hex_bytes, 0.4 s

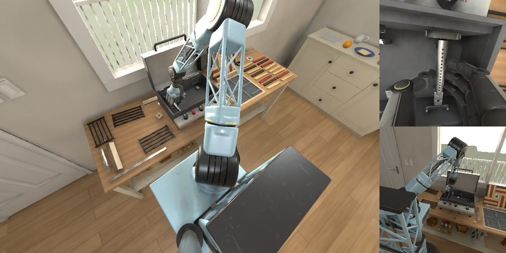R -114 832 725, -13 99 -9, -80 -16 -58, 17, tips 0 -26 175, 30 15 178, 0 14 178, -30 13 178. Base. Camera 955, 0 85 53, 100 0 0

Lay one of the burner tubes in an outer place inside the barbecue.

7FC7F881B800800800FC1800800800800800800800800800800800800800800800
